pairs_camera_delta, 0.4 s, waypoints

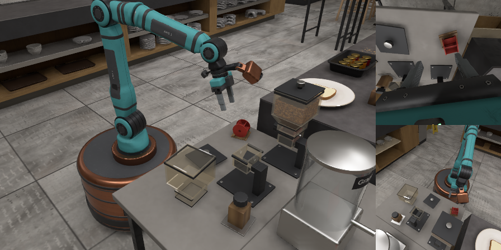R 163 -88 1209, 28 89 35, 52 -45 72, 72. Camera 752, -3 -84 -54

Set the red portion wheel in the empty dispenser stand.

position x=+47 y=+16 z=+34 rotation rx=+0.6 ry=+1.0 rz=-2.2
